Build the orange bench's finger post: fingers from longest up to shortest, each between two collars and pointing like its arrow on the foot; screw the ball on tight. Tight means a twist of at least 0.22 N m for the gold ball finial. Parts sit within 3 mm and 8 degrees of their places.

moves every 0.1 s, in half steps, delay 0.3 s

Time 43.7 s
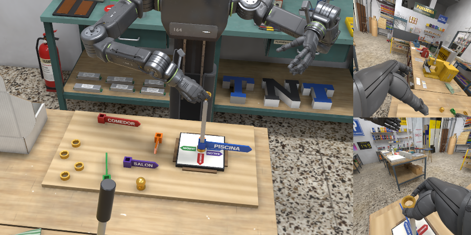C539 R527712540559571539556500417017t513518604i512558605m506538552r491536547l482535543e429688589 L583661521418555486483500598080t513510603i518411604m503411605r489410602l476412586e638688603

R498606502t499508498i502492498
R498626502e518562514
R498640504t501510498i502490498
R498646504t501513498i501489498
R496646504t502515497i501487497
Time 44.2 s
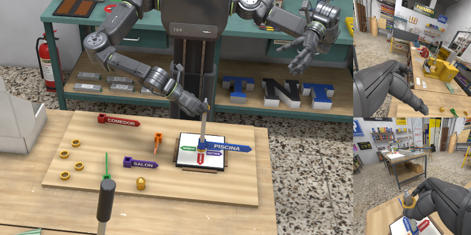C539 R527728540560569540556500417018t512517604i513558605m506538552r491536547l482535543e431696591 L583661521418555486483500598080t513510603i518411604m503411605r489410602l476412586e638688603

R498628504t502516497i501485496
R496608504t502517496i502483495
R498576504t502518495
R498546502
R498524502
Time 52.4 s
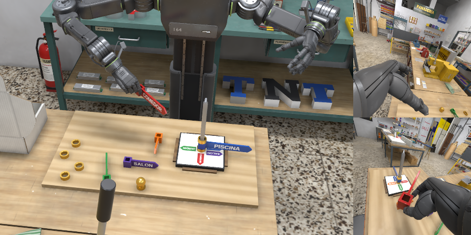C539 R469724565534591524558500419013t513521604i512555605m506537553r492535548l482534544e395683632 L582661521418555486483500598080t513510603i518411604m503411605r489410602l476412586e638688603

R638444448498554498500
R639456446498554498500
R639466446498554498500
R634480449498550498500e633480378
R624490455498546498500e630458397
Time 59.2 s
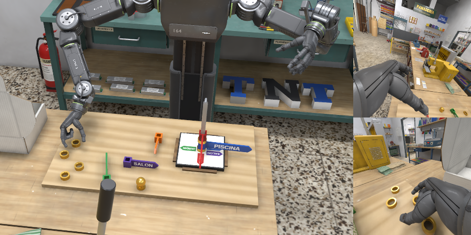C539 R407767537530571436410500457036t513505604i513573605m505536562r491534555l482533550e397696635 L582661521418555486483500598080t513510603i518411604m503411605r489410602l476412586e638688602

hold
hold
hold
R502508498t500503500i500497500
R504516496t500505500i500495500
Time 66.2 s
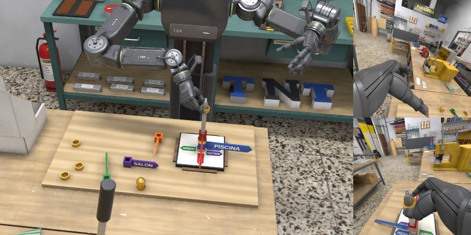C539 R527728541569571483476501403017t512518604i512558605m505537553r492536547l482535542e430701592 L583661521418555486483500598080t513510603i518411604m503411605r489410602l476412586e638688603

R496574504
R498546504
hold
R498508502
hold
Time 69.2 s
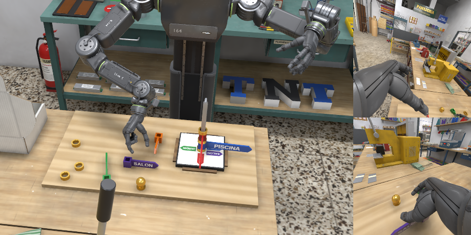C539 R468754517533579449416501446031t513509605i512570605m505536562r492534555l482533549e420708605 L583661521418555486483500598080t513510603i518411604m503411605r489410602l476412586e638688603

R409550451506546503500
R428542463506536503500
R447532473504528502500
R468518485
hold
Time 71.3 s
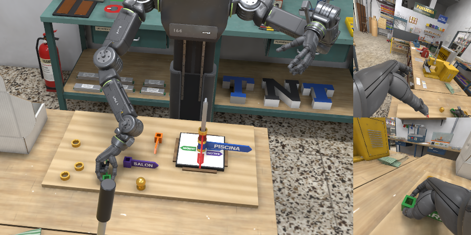C539 R443775501507583445401500488015t513519605i513557606m506536562r492534555l483532550e438714595 L583661521418555486483500598080t513510603i518411604m503411605r489410602l476412586e638688603

R500488502t503529489i505472488m500500497
R500476504500498500500m500500497l500500498
R507452507500494500500t503529489i505472487m500500497r500500498l501500498
R517430512500486500500t503528489m500500497r500500498e456472506
R532408519500476500500r500500498l501500498
R545392526502468500500m500500497r500500498l500500498
R557382530502460500500
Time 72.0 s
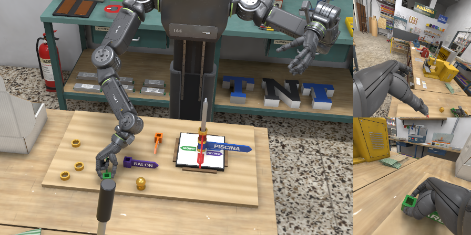C539 R443771501507583445401500486012t513521604i513556605m506536558r492534552l483533547e436713596 L583661521418555486483500598080t513510603i518411604m503411605r489410602l476412586e638688603

R566378536502456502500m500500498r500500498l500500498e445452515
R574380539502452502500e453450511
R581384542502452502500e462450506
R587388544502450502500t504528489m500501499r499501499l500501499
R591390545502450500500e478444496
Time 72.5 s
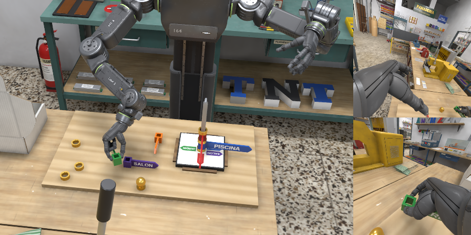C539 R454750506519584449407500464012t513522604i514556605m506536554r492534549l483533544e425706599 L583661521418555486483500599080t513510603i518411604m503411605r489410602l476412586e638688603

R595396547502450500500e483426488
R599400550502450502500e486404481
R604406552502452502500r500501499l500501500e496400476
R606412554504452502500e506404475
R610420555504452502500e512420477
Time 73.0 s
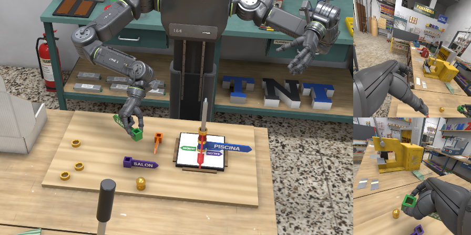C539 R471729514534584458423499437012t513522604i514556605m506537553r491535548l482534543e418696599 L583661521418555486483500599080t513510603i518411604m503411605r489410602l476412586e638688603

R614426557504450502500e520440476
R618434559502450502500e527454473
R623442560502450502500e537464468
R625454560502450502500e543472468
R625464560502452502500e551480465
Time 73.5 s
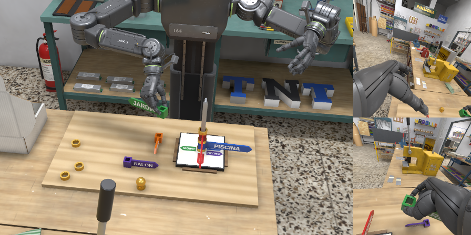C539 R493713525543586472446499416012t513522604i514556605m506537553r491535547l482535543e419679595 L583661521418555486483500598080t513510603i518411604m503411605r489410602l476412586e638688603

R620478558500454502500e555488464
R610490555500458502500t505528489r500501499e555496466
R587498546500466500500e548500473
R564502534500476500500e534504483
R536502523500486500500e523504488
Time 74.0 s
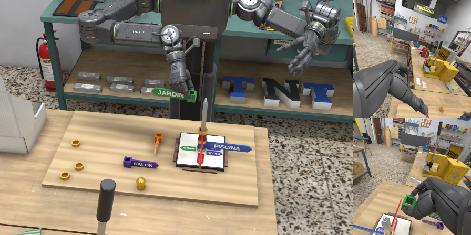C539 R517706536548587487476500403012t513522604i514556605m506537553r491535547l482535543e428673588 L583661521418555486483500598080t513510603i518411604m503411605r489410602l476412586e638688603

R517502512e511504493
Re506498497
hold
hold
hold
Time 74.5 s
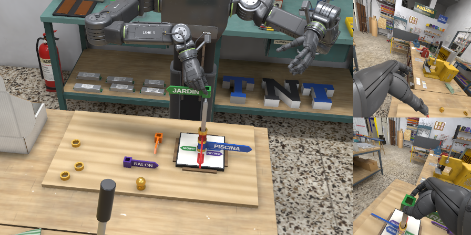C539 R527706541549587494489500401012t515521604i514556605m506537553r492536547l482535543e434673585 L583661521418555486483500598080t513510603i518411604m503411605r489410602l476412586e638688603

R498504502500498502500
R496510502500498504500
R496524502501498506500
R496536502501498506500
R498550502
R498562502
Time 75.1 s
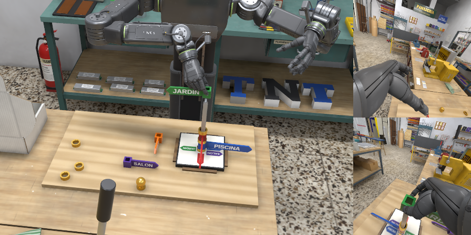C539 R528707541548587495490500401012t515521604i514556605m506537553r492536547l482535543e434673585 L583661521418555486483500598080t513510603i518411604m503411605r489410602l476412586e638688603

R498580502
R498598502e506552501
R498616504
R498626504
R498616504
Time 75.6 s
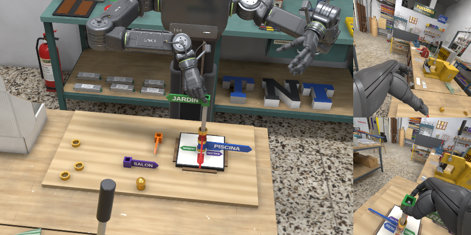C539 R527717541546589495490500400012t515521604i514556605m506537553r492536547l482535543e435679584 L583661521418555486483500598080t513510603i518411604m503411605r489410602l476412586e638688603

R496600504e509558509
R496570504e509536505
R498544504e506522503
R498522502
hold
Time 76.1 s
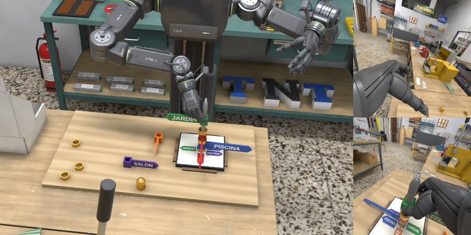C539 R527739541546589496491500400012t515521604i514556605m506537553r492536547l482535543e436691586 L583661521418555486483500598080t513510603i518411604m503411605r489410602l476412586e638688603

hold
hold
hold
Rt501515496i501485495
R498500502t499500500i500499500
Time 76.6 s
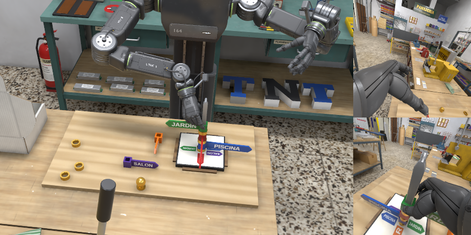C539 R527745541546589495491500400012t515521604i514556605m506537553r492536547l482535543e437694586 L583661521418555486483500598080t513510603i518411604m503411605r489410602l476412586e638688603

Rt500499500i500501500
Rt500499500i501501500
Rt500499500i500502500
R496498504t500498500i500502500
R488496505t499491500i499509500m500499503r500499503l500500501
R476490504500502500500t498487500i499514500m500499506l500499505
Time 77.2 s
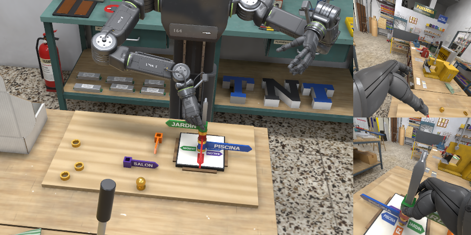C539 R527745541546589495490500400016t515519604i514558605m506537553r492536547l482535543e437694586 L583661521418555486483500598080t513510603i518411604m503411605r489410602l476412586e638688603

R454480503500504500500m500499506r500498506
R432470501500506498500m500500505r500500504l500499502
R407462497499510494500m500501504r500500503l500500501e427472537
R387460493499516492500r500500502l500500501e413470551
R370464489499520490500e408472563
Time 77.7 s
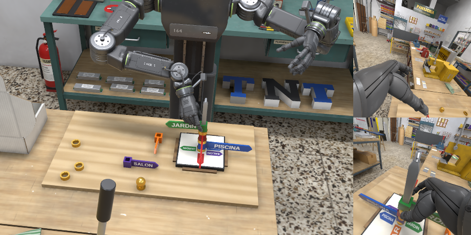C539 R525744541546589495490500401033t513508605i513571606m506536558r492535550l482534547e434694587 L583661521418555486483500598080t513510603i518411604m503411605r489410602l476412586e638688603

R360472484497522490500l500500501e409478573
R355484480497524490500r500500501l501500501e415484579
R353496480497526488500e422492584
R353510478497526488500e432496583
R353520478497526488500r500499501l500500501e442498580
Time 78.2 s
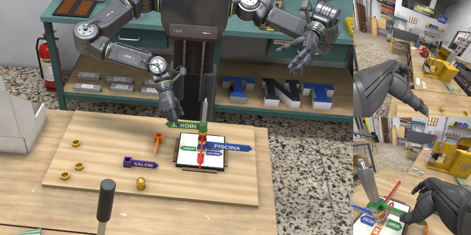C539 R504737539550586489480500402037t513505604i513573605m506537562r492534554l481533548e418689597 L583661521418555486483500599080t513510603i518411604m503411605r489410602l476412586e638688603

R355530476495526490500e453504573
R357538478495526490500l500499501e462508566
R361546478495526490500e470512559
R363552477495526490500e477512551
R365558477493526491500e486516538
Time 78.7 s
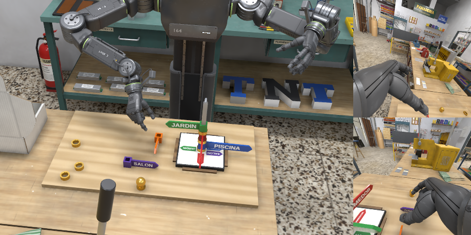C539 R476739534553582479463500407037t513505605i513573605m506537562r492534555l482533550e404688613 L583661521418555486483500599080t513510603i518411604m503411605r489410602l476412586e638688603

R365562477493526491500
R367568479493526491500
R369570481493526491500
R371574481493526491500
R375574480493526491500
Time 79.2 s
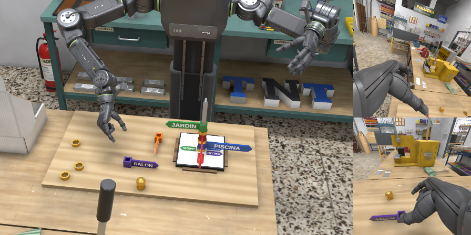C539 R449749529554577467448500415037t513505605i513573605m506537562r492533556l482532550e400690623 L582661521418555486483500598080t513510603i518411604m503411605r489410602l476412586e638688603

R384574481493524493500
R396568484493522493500
R418556488493518495500
R439540492496514496500
R464524498496510498500
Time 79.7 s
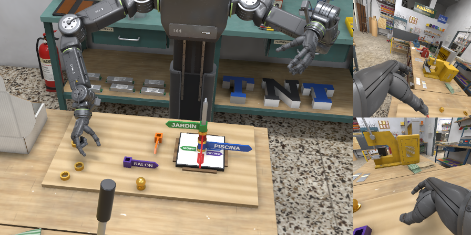C539 R425763524553572455435500424037t513505605i513573605m506537562r492533556l482532550e401698626 L582661521418555486483500598080t513510603i518411604m503411605r489410602l476412586e638688603

hold
hold
hold
hold
hold
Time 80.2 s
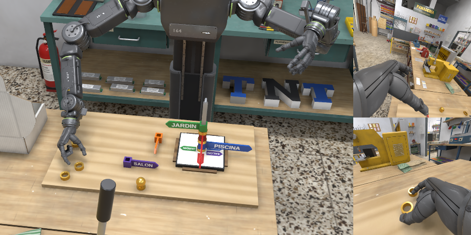C539 R413771522551569448428500430037t513505605i513573605m506537562r492533556l482532550e404705626 L582661521418555486483500598080t513510603i518411604m503411605r489410602l476412586e638688603

hold
hold
R504498500
hold
hold
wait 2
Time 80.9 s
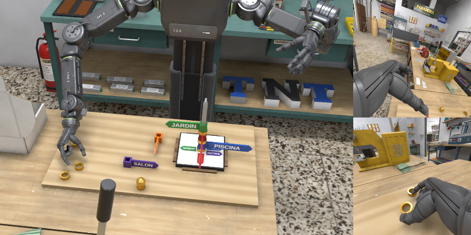C539 R413771521550569447428500431037t513505605i513573605m506537562r492533556l482532550e404705626 L582661521418555486483500598080t513510603i518411604m503411605r489410602l476412586e638688603

R502506500t500505500i500495500
R506516497
R508530495
R509538493t500504500i500495500
R508536495t500504500i500495500
R508526497i500495500
R504516500t500504500i500495500
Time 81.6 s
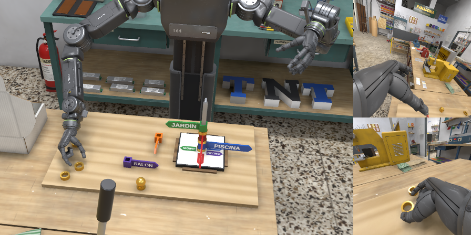C539 R413773521550569448428500431030t513510605i513568605m506537562r492533556l482532550e405707625 L582661521418555486483500598080t513510603i518411604m503411605r489410602l476412586e638688603

Rt500504500i500495500
R500502502t499504500i499495500
Rt499504500i499495500
Rt500501500i500498500
R500496502t500508499i501492498m500500499r500500499l500500499
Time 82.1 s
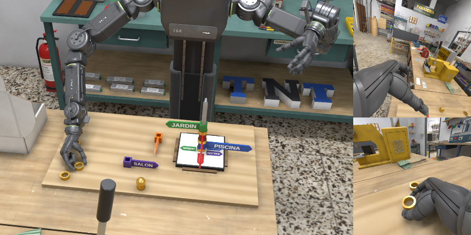C539 R415778520550569448428500431021t513515605i513561606m506537562r492533556l482532550e408712624 L582661521418555486483500598080t513510603i518411604m503411605r489410602l476412586e638688603

R502488502t501515497i502485496m500500497r500500497l501500498
R508474503t501519495i502482494
R521450506m500500497l501500498e476462504
R537428508t502520495i503481494m500500497r500500498l501500498
R556406515r500500498
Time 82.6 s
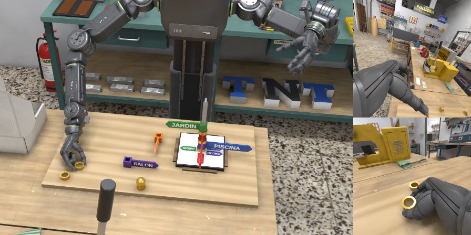C539 R415778520550569448428500431018t513517605i513558605m506537561r492533555l482533549e408711624 L582661521418555486483500598080t513510603i518411604m503411605r489410602l476412586e638688603

R572392517m500500497r500500498l500500498
R587386522
R595386523i503482495m500500498r500500498l500500498
R603388524m500500498r500500498
R607390524e491464493
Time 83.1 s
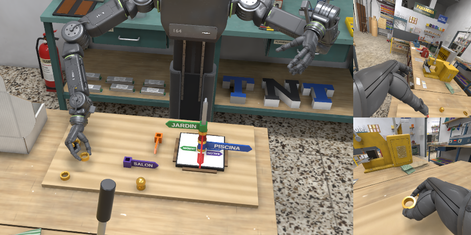C539 R422765521550569447428499431017t513517604i512557605m506537557r492533551l483533546e402703626 L582661521418555486483500598080t513510603i518411604m503411605r489410602l476412586e638688603

R611394523500494500500
R613400523500488500500t501519495i503481494m500501499r500501499l500501499
R617404523500480500500
R619408524500472500500
R623412524500462500500
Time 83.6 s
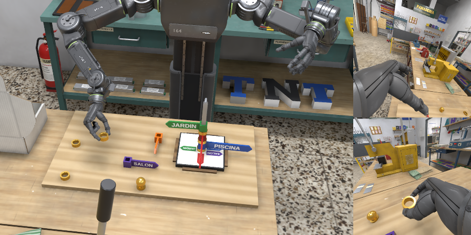C539 R441743525550569447428499431017t513518604i512558605m506537554r492533549l482533545e399695627 L582661521418555486483500598080t513510603i518411604m503411605r489410602l476412586e638688603

R625418524500456500500r499501499l500501499e512470459
R627424524500450498500e516470454
R629428523500448498500
R633434525500448500500
R635440525500448500500
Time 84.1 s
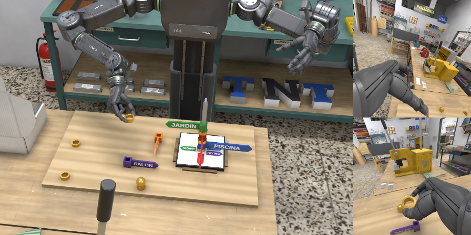C539 R464726529558569457442499419018t513518604i512558605m506538553r492534548l482534544e401691622 L582661521418555486483500598080t513510603i518411604m503411605r489410602l476412586e638688603

R637448527500448500500r500501499l500501500
R641456526500448498500e549478427
R643464526500448498500e557480424
R643474526500448500500
R635484525500452500500
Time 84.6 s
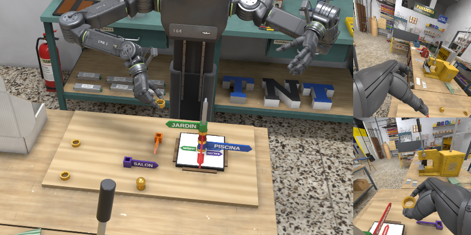C539 R491714534569569480472500404018t513518604i512558605m506538553r491535547l482535543e406687611 L582661521418555486483500598080t513510603i518411604m503411605r489410602l476412586e638688603

R623494524500456500500
R598500520500464498500
R572502515500474498500
R541502510
R519502506500492500500
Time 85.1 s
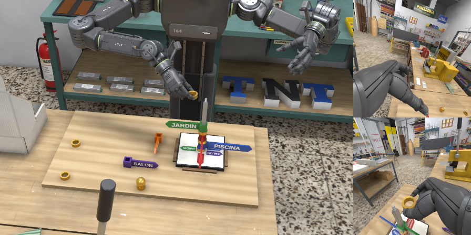C539 R518709539572570504505500400018t513518604i512558605m506538553r491536547l482535543e418684596 L583661521418555486483500598080t513510603i518411604m503411605r489410602l476412586e638688603

R507500505
hold
hold
hold
hold
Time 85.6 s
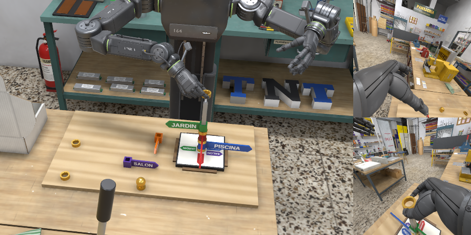C539 R527710541571569512517500401018t513518604i512558605m506538553r491536547l482535543e424684592 L583661521418555486483500598080t513510603i518411604m503411605r489410602l476412586e638688603

hold
R494500505
hold
hold
R496498502
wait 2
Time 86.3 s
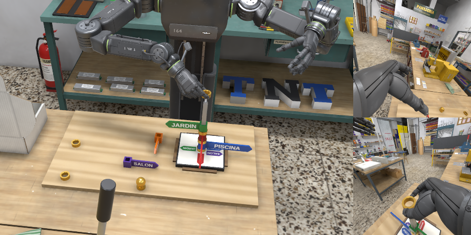C539 R527710541571569513517500402018t513518604i512558605m506538553r491536547l482535543e424684592 L583661521418555486483500598080t513510603i518411604m503411605r489410602l476412586e638688603

hold
R498504504498500496500
R498512504495500494500
R498526502495500492500e497520506
R498540502495500492500
R498558502
R500572502
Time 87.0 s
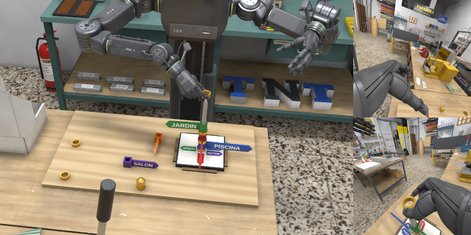C539 R527711541572569512517499402018t513518604i512558605m506538553r491536547l482535543e423685592 L583661521418555486483500598080t513510603i518411604m503411605r489410602l476412586e638688603

R500592502
R498606502
R498610504
R496600504e513552511
R498574504
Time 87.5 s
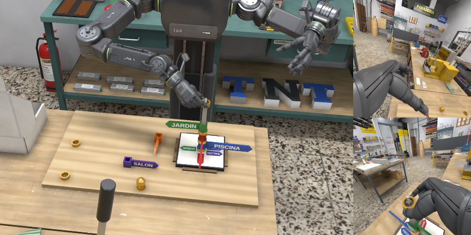C539 R527722541574566511517497402018t513518604i512558605m506538553r491536547l482535543e424692594 L583661521418555486483500598080t513510603i518411604m503411605r489410602l476412586e638688603

R498546504
R498524504
hold
hold
hold
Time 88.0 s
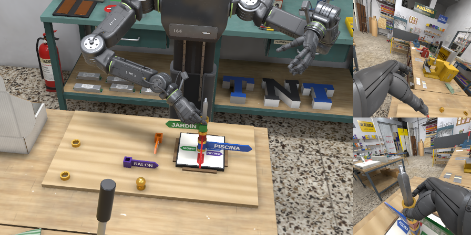C539 R527739541574566511517497402018t513518604i512558605m506538553r491536547l482535543e426702596 L583661521418555486483500598080t513510603i518411604m503411605r489410602l476412586e638688603

hold
R498500502t500510498i501490498
Rt499500500i500499500
Rt500499500i500501500
R496500502t500499500i500501500
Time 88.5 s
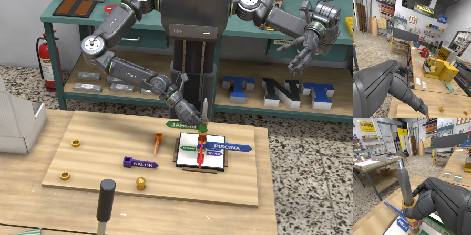C539 R527741541574566511517497402018t513518604i512558605m506538553r491536547l482535543e426703596 L583661521418555486483500598080t513510603i518411604m503411605r489410602l476412586e638688603

R490496501t500498500i500502500
R478492498t500497500i500502500
R457484494500502500500t500492500i501509500m500499503r500500502l500498502
R437476490500504502500t500494500i500509500m500500505r500499503l500499502
R412472485501506506500r500498506l501498504
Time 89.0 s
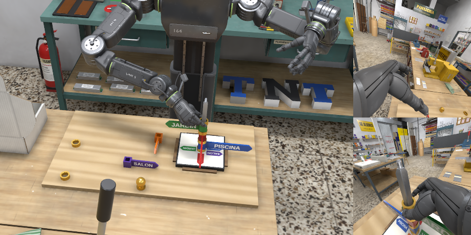C539 R527741541574566511517497402022t512515605i512561606m506538553r491536547l482535543e426703596 L583661521418555486483500598080t513510603i518411604m503411605r489410602l476412586e638688603

R394474480499510508500m499500505r500499505
R379482476499512510500m499499504r500500503l500500501e443440534
R373492474499514512500m500499504r500500502l500500501e447442535
R369508473501514514500r500500502l500500501
R368522471501516514500
